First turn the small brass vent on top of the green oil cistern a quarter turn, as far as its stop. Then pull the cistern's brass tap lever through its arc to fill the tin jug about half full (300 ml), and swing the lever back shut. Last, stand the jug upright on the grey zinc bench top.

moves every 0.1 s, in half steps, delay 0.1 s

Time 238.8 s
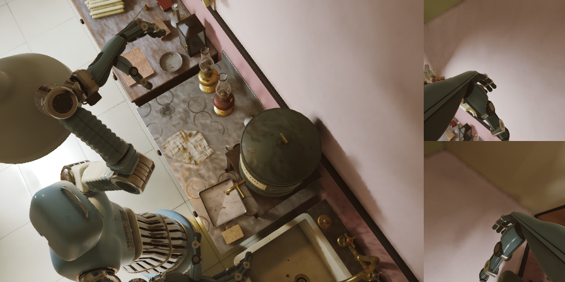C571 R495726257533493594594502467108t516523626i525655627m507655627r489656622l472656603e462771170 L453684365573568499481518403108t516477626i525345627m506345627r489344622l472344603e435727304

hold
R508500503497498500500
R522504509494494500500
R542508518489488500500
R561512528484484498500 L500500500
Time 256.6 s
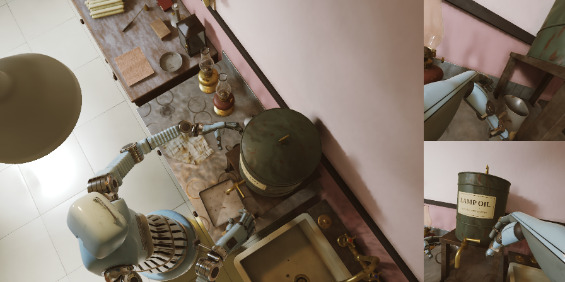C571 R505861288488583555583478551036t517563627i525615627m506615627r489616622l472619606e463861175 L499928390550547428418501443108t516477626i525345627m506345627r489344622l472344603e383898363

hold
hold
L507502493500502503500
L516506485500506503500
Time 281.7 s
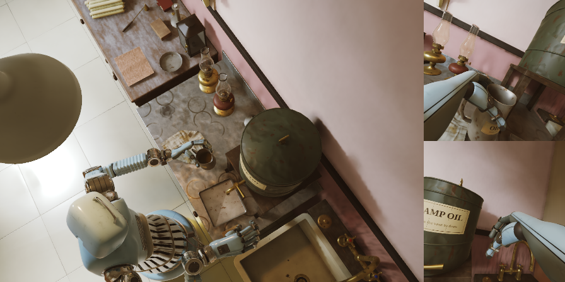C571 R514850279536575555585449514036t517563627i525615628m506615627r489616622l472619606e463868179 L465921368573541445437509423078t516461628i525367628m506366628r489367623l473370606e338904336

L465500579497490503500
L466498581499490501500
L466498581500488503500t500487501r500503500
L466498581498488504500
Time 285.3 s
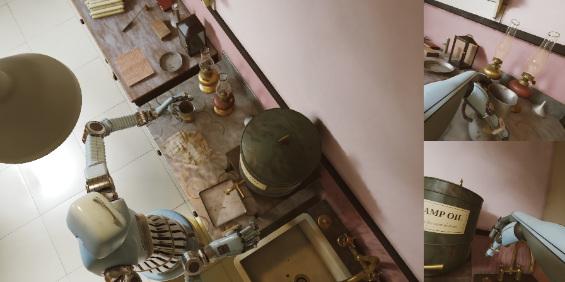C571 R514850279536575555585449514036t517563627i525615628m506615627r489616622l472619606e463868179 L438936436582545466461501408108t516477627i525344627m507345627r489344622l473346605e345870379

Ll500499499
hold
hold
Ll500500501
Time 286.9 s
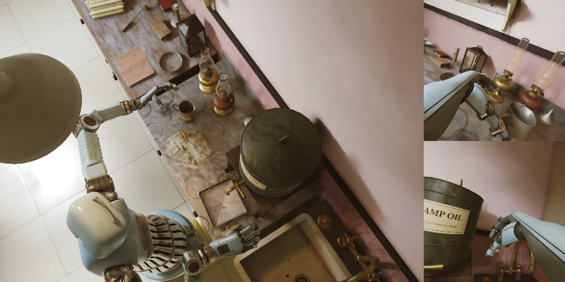C571 R514850279536575555585449514036t517563627i525615628m506615627r489616622l472619606e463868179 L419925447582545466461501408108t516477626i525345627m507345627r489344622l472344603e341857382

hold
hold
hold
hold
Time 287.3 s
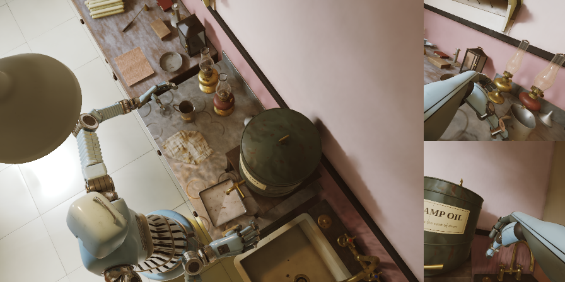C571 R514850279536575555585449514036t517563627i525615628m506615627r489616622l472619606e463869179 L418924447582545466461501408108t516477626i525345627m507345627r489344622l472344603e341855382

hold
hold
hold
hold
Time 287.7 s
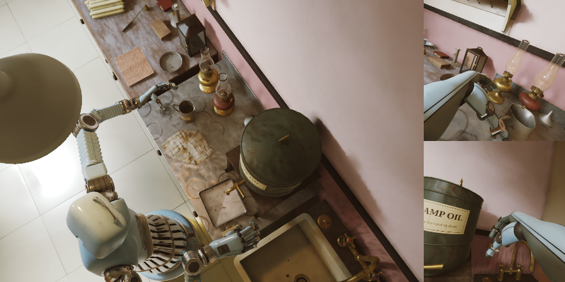C571 R514850279536575555585449514036t517563627i525615628m506615627r489616622l472619606e463868179 L418924447582545466461501408108t516477626i525345627m507345627r489344622l472344603e341855382

hold
hold
hold
hold
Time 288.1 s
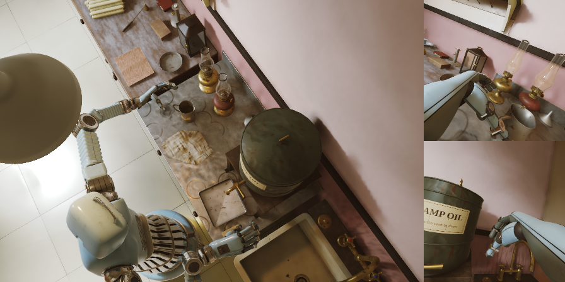C571 R514850279536575555585449514036t517563627i525615628m506615627r489616622l472619606e463868179 L418924447582545466461501408108t516477626i525345627m507345627r489344622l472344603e341855382

hold
hold
hold
hold
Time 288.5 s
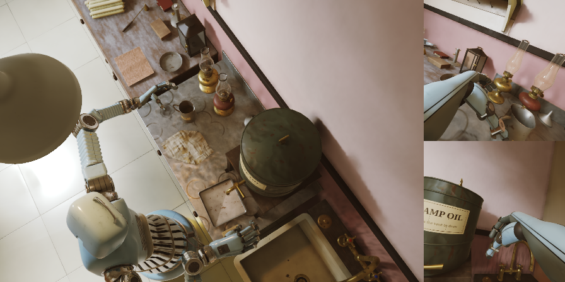C571 R514850279536575555585449514036t517563627i525615628m506615627r489616622l472619606e463868179 L418924447582545466461501408108t516477626i525345627m507345627r489344622l472344603e341855382

done
